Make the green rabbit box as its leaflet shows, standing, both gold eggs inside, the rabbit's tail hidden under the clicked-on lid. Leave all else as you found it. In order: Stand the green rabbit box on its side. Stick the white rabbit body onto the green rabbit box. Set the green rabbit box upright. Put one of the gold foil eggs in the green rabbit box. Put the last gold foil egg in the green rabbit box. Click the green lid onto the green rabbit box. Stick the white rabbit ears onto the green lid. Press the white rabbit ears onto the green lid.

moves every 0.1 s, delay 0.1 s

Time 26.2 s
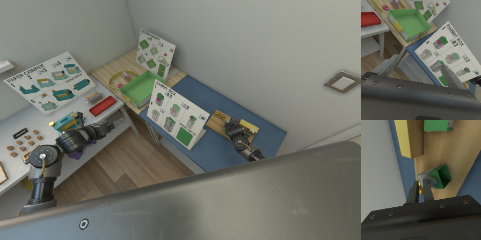C559 R587701366524571566476571434011e601635264 L416652340530556577593465489110e394632228

hold
hold
hold
hold
hold
R500500500
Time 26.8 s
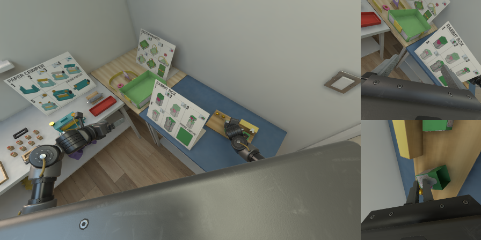C559 R587702366524570567476571434011e601635264 L416652340530556577593465489110e394632228

R500497499
R500496494
R499496489
R498499486
R499502488
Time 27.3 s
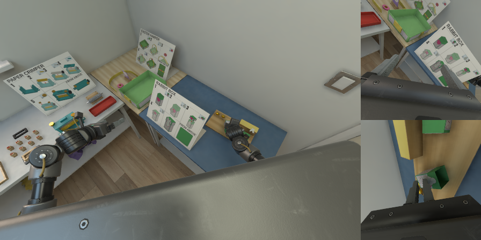C559 R587700363524571566476571433012e603635260 L416652340530556577593465489110e394632228

R499504493
R500505498
R500504500
hold
hold
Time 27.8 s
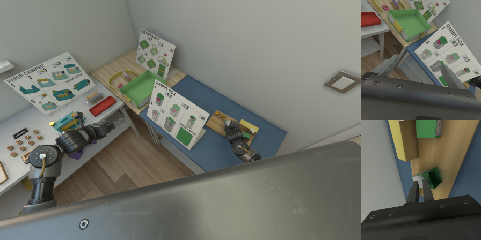C559 R587702361524571566476571434011e603635259 L416652340530556577593465489110e394632228

hold
R500497499501501501500
R500492498503503504500
R500485495507508510500
R500483491512514517540
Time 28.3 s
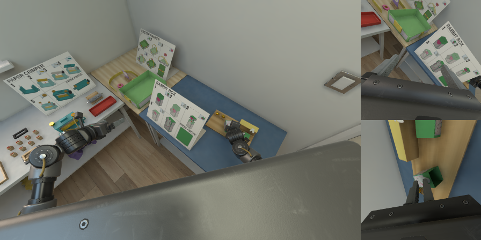C559 R587699359523569568468572438012e603635256 L416652340530556577593465489110e394632227

R499487488516520527540
R498492487517524534540
R498498490514527539537
R498503493510528542500
R498508497506527541500
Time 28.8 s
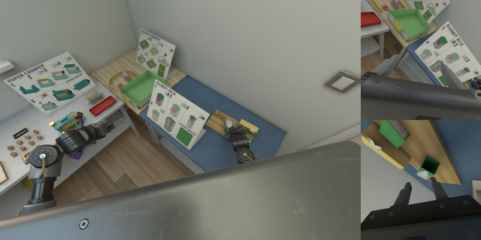C559 R586695354515563576412544481058e596637242 L416652340530556577593465489110e394632228

R498511499503525538500
R499510500500519529500
R500507501499512520500
R500503501499506510500
hold
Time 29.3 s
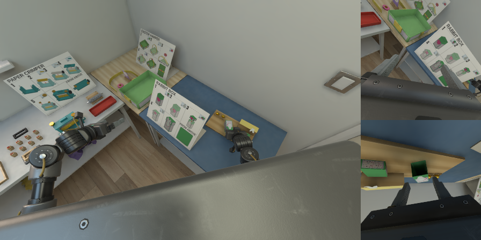C559 R585700354508568573401500510058e590639240 L416652340530556577593465489110e394632228

hold
hold
R500500500
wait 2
R501505504
R501510508501499500500
R501516514
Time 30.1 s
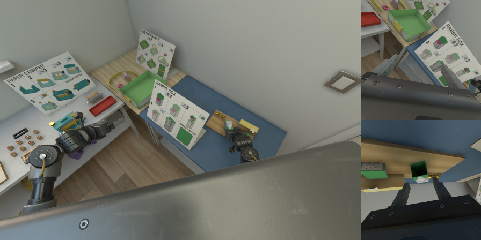C559 R585701356508567573401500510058e589640242 L416652340530556577593465489110e394632228

R502520518500499500500
R502519520500499500500
R502517518500499500495
R501512513
R501508508
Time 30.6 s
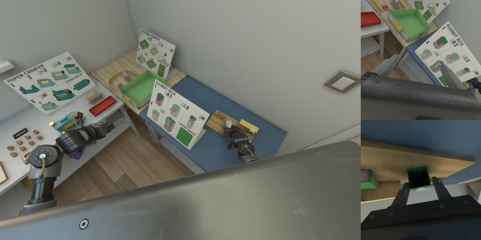C559 R586710364506567574400500509058e587640254 L416652340530556577593465489110e394632227

R500504504
R500501501500500500496
hold
R500500499500500500495
hold
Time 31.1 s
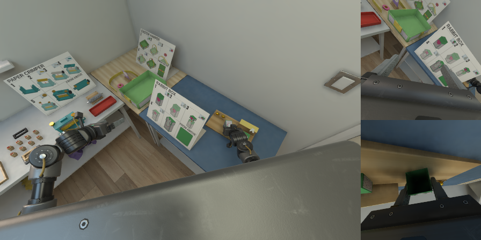C559 R586711366506567574400500508045e587640255 L416652340530556577593465489110e394632228

R500500500500500500495
hold
R500499500500500500495
R500497500
R500493500
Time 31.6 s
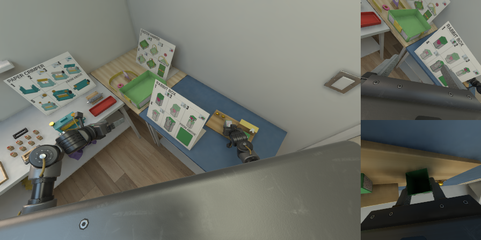C559 R586711366506567574400500508044e587640255 L416652340530556577593465489110e394632228

R501488500
R501485500500500500505
R500486500
R499490500
hold
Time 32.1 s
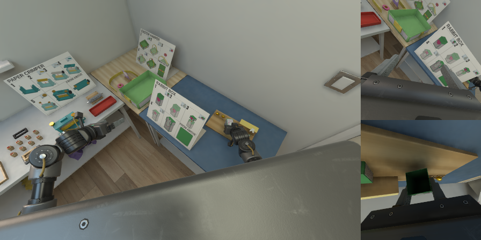C559 R586705366506567574400500508044e589640253 L416652340530556577593465489110e394632228

R500499500
hold
hold
hold
R500499501499497495500
R499498502497492488500
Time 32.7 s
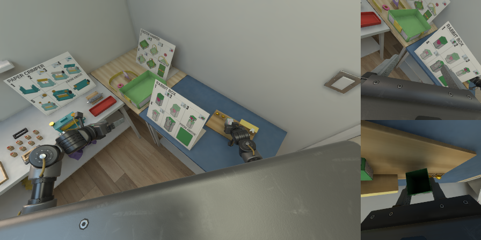C559 R586704366507567574400502507044e589640253 L416652340530556577593465489110e394632228

R498497504495484478500
R498496504492477470500
R498496504490472466500
R499496504489470464500
R499497503489468464500
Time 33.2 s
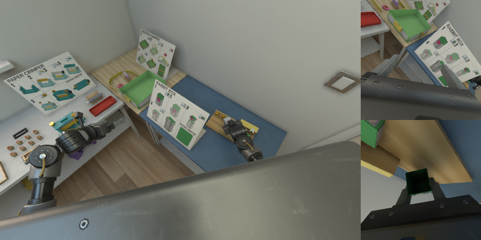C559 R585703368514572568420549464044e599636260 L416652340530556577593465489110e394632228

R499497502489466465500
R500498500489464466500
R500498500489463467500
R501499499490462468500
R502500498490461469500
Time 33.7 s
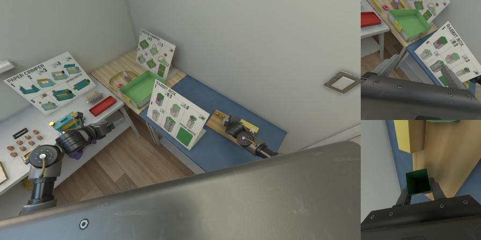C559 R585701368516575565498566425044e613628273 L416652340530556577593465489110e394632228

R503501497491460470500
R503501496492460471500
R504501495494459472500
R505501495496458473500
R505502495497458474500
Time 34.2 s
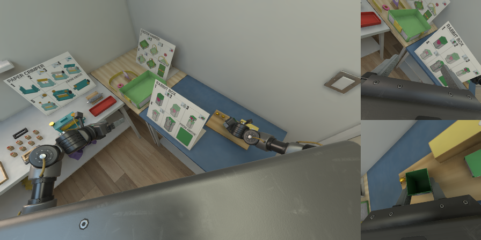C559 R587702366509576565577536448044e624616282 L416652340530556577593465489110e394632228

R506502494498458474500
R507503494500463477500
R506505495502469482500
R503507497502479489500
R502509498501489494500
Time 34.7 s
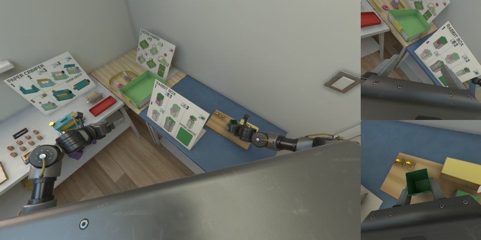C559 R590704364496574567600503503044e629609286 L416652340530556577593465489110e394632228

R501508499
R500506500500499499500
hold
R499501500500500500517
hold
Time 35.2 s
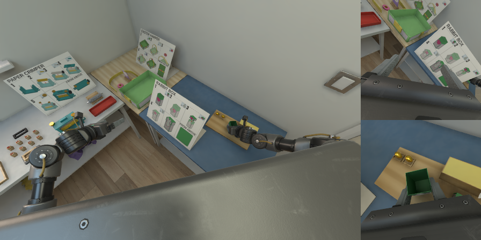C559 R590707363496574567600500506044e628610286 L416652340530556577593465489110e394632228

hold
hold
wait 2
R501495496
R501489491
R502480484
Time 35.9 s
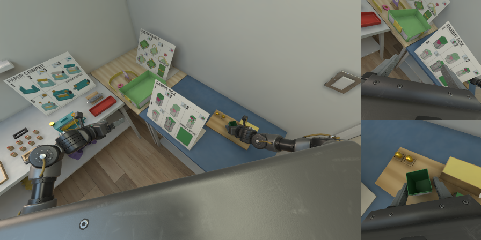C559 R590706362496574567600500506061e630609285 L416652340530556577593465489110e394632227

R500473480499501501500
R499470487496505503500
R495472499492510506500
R491478517487517508500e499487523
R488485531484524508500e482499536
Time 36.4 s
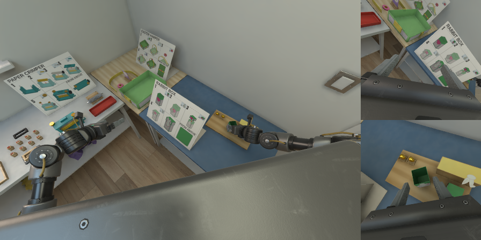C559 R589692358498579561600506496061e636600287 L416651340530556577593465489110e393632228

R486496542485530505500e461517543
R485507545488534501476
R483517542493534497500
R484522537497531493500
R487521527500524492500
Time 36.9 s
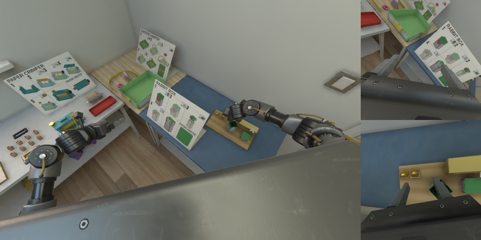C559 R582695378522589541583505444051e608612307 L416652340530556577593465489110e394632227

R491515517501516493500
R496508509501508496500
hold
hold
hold
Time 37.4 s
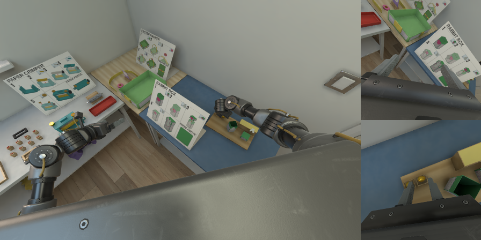C559 R579700384536586536571500429037e596614312 L416652340530556577593465489110e394632228

hold
hold
hold
R501504501500499500500
R502508502500497500500
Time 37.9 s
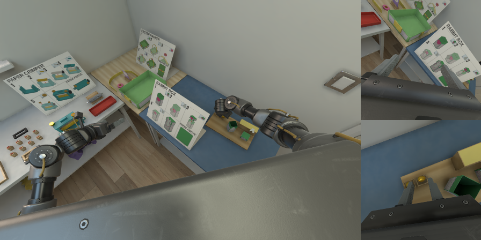C559 R579700384536586536571500429037e596614312 L416652340530556577593465489110e394632228

R502514504500494500500
R503518505500492500500
R504519506500492500500
R504518506501494500500
R503515505
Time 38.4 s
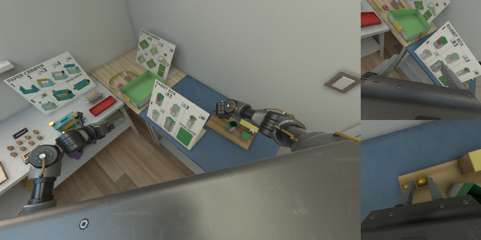C559 R581708387532586539578499438037e593614313 L416652340530556577593465489110e394632228

R503511504500499500496
R503507503
R501504501
R501502500
hold
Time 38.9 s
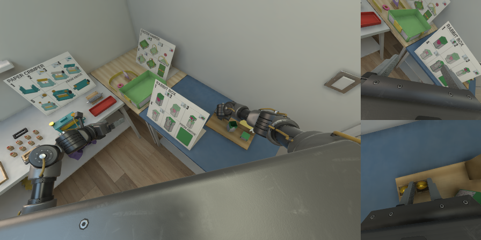C559 R582713389532586540579500439033e589615314 L416652340530556577593465489110e394632228

hold
R500500500500500500496
hold
R500500500500500500496
hold
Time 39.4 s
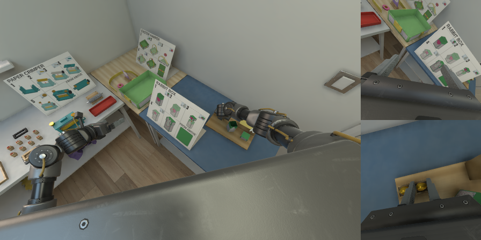C559 R582713389532586540579500439028e589615314 L416652340530556577593465489110e394632228

hold
R500500499500500500496
hold
R500500500
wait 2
R499495500
R498490500
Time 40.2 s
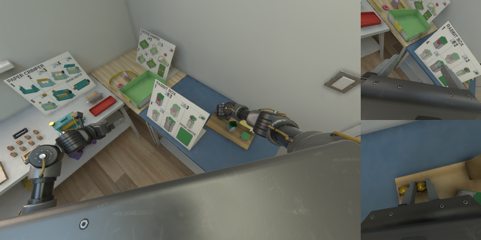C559 R582712389532586540579500439026e590615314 L416652340530556577593465489110e394632228

R496480500497498501500
R493473498495496501500
R494466492495493501500
R500465482498491500500
R511469472503489498500
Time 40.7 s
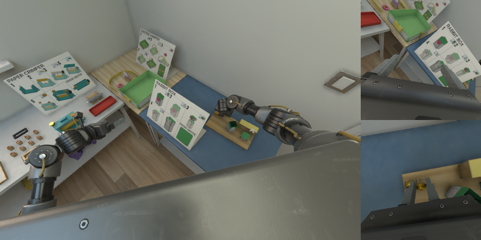C559 R580698385527588539584497447026e603610312 L416652340530556577593465489110e394632227

R519476463508488497500
R521486458511489496500
R520492457512490496500
R515497466510493497500
R510499477507495498500
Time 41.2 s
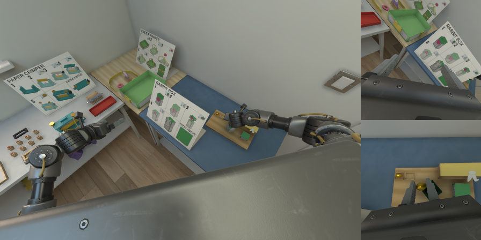C559 R589691366524578557592499462026e627601300 L416651340530556577593465489110e393632228

R505500489
hold
hold
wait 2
R501503500
R501506500
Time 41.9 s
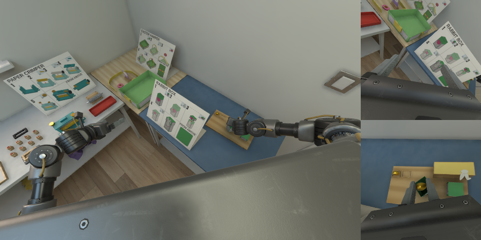C559 R590691364523576560593500464026e629600299 L416651340530556577593465489110e394632228

R502508501500500501500
R501507501500500501510
R501504500
hold
R500500500
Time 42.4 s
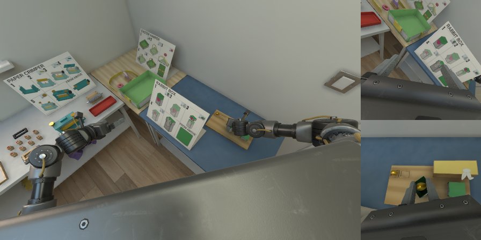C559 R591694364523577560593500464026e628601299 L416652340530556577593465489110e394632228

hold
hold
hold
hold
hold
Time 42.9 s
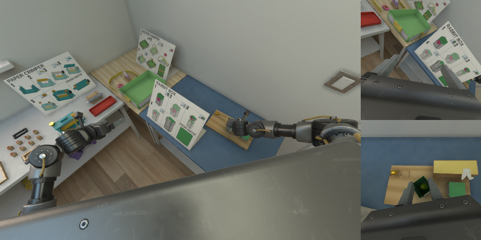C559 R591694364523577560593500464036e628601299 L416652340530556577593465489110e394632228

hold
hold
hold
R498495501
R495491504500501501500
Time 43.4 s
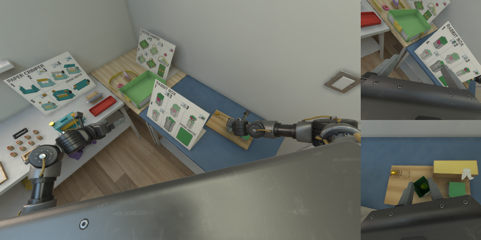C559 R591693364523577560593500464036e628601299 L416652340530556577593465489110e394632228

R488491515499504504500
R480495526497507506500
R473503537495511506500
R469511543494514505500
R468517542492516503500
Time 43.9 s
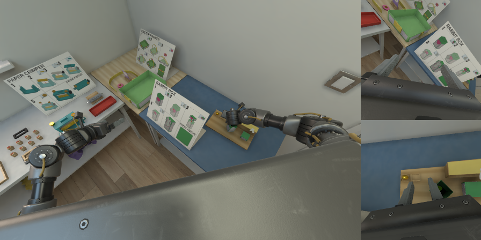C559 R580693378524582552587506450036e614608306 L416651340530556577593465489110e393632228

R469519537492516501500
R475516526493513500500
R484510516496508499500
R493504508498504499500
hold
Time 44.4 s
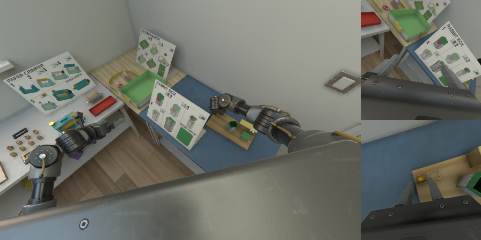C559 R570700390533587538575500434036e588613317 L416652340530556577593465489110e394632228

R501500500
hold
hold
hold
R501503501500499500500
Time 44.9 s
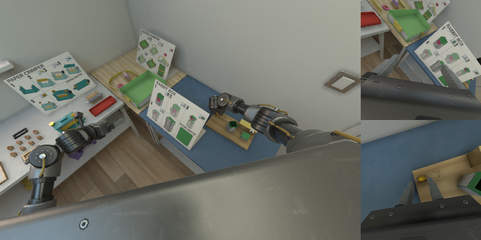C559 R569700391533587538575500434036e588613317 L416652340530556577593465489110e394632228

R502507502500498500500
R503513504500495500500
R504517505500494500500
R505518506500494500500
R504517506500495500500
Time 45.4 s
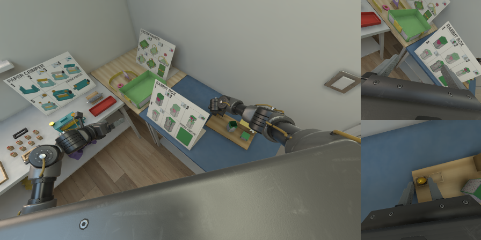C559 R571707393530587540580500440036e584613318 L416652340530556577593465489110e394632228

R504515505
R503511504501499500496
R502507503
R501504502
hold
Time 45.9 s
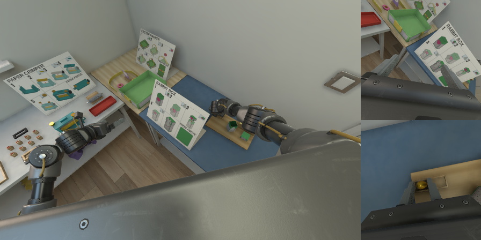C559 R572713395529586541582500443032e577614319 L416652340530556577593465489110e394632228

R501501500
hold
R500500499500500500496
hold
R500500500500500500496
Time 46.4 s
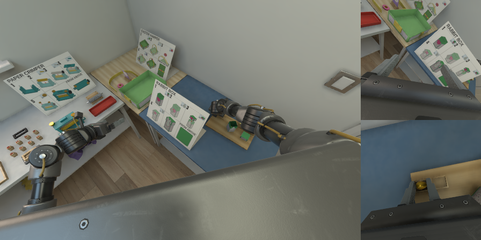C559 R572713395529586541582500443028e577614319 L416652340530556577593465489110e394632228

hold
hold
R500500500500500500496
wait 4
R500495500
R501489499
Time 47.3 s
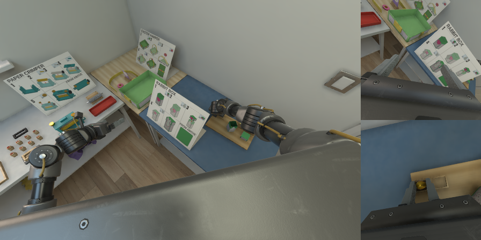C559 R572712395529586541582500443026e578614319 L416652340530556577593465489110e394632228

R505480495503497500500
R508473489506493499500
R513468480510488498500
R516466472512484498500
R520469463511482498500
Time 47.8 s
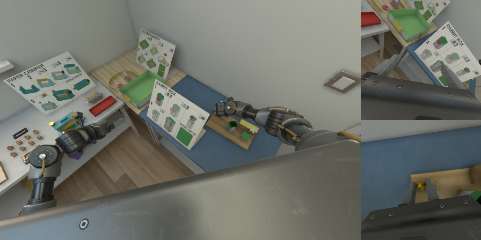C559 R577698388524579556590504456026e607609311 L416652340530556577593465489110e394632228

R522475458508482497500
R523484456503483497500
R523492456497485497500
R520498464494489498500
R514501476494493499500
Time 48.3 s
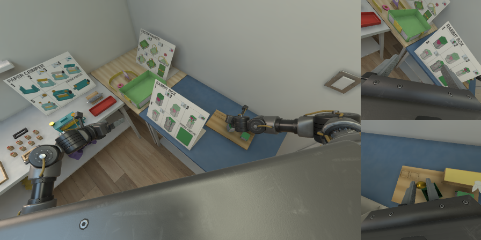C559 R588690367511577563598501481026e631596301 L416651340530556577593465489110e394632228

R507502487
R502501495498499500500
hold
hold
hold
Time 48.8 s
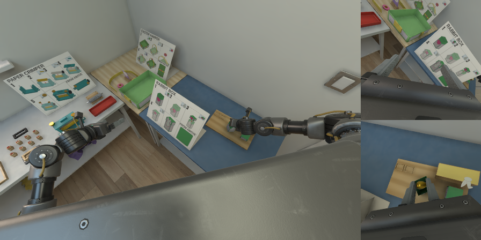C559 R590691363509580560599500484026e633594299 L416652340530556577593465489110e394632228

R500503500
R500507499
R500509499500499499500
R500508499500499499511
hold
hold
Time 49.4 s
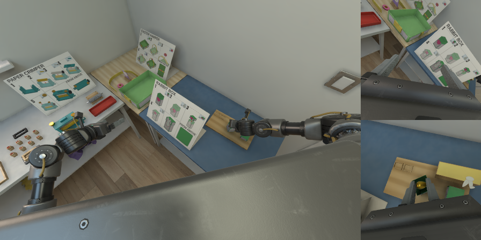C559 R590694363509580560599500485028e632596299 L416652340530556577593465489110e394632228

hold
hold
hold
hold
R502495498499501501500
R504490496497502502500
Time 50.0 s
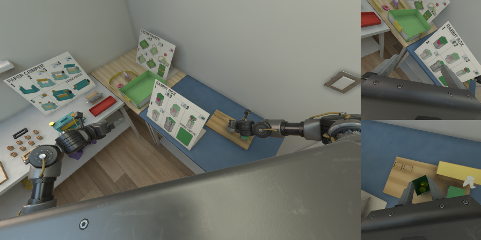C559 R590694363509580560599500485037e632595299 L416652340530556577593465489110e394632228

R512486491492504506500
R521487485487507510500
R528493482481511513500
R531502481476513513523
R531509481473515512500
